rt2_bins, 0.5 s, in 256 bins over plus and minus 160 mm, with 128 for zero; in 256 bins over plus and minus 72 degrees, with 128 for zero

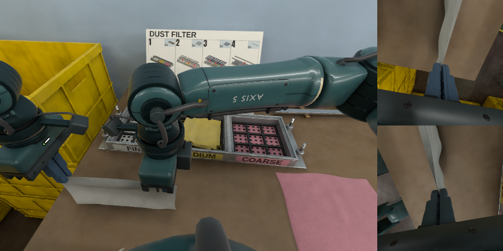R 293 67 131, -1 0 -100, 100 1 -1, 2. L 292 288 130, -1 0 -100, -100 0 1, 2. Base. Head 6 43. Camera 112 8 464, 73 7 -68, 10 -100 0

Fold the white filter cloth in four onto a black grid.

0 126 91 135 128 128 128 255 127 92 135 128 128 128 255 128 128 128 128 128
